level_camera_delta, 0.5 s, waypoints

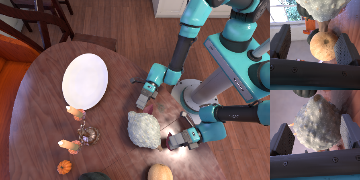R 62 654 211, -48 19 -86, 9 98 17, 85. L 195 641 38, -95 15 -29, 19 97 -11, 80. Camera 744, 5 91 40, 100 -5 0

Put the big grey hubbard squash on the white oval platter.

R461513452500502500500 L441514486499498499500
